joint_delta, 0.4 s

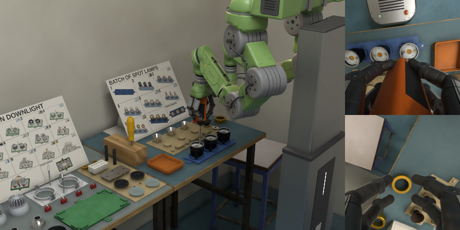R joints 14 -18 67 54 134 128 1, 470 -294 116, 0 0 -100, -50 87 0, 28, tips 18 -22 147, 18 22 146, -18 22 146, -18 -22 146. L joints -23 -51 83 81 59 -146 -17, 349 79 193, 3 -2 -100, 15 99 -2, 18, tips 21 15 144, 18 -19 145, -18 -17 145, -18 17 145. Torso joints 797. Base. Camera -807 1560 995, 61 -69 -39, -75 -66 0

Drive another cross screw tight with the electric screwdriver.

R499502501498498502499501t500500500i500500500m500500500r500500500 L502507478506489515487485t497467480i502547467m500544468r500454467 T499 B500500500
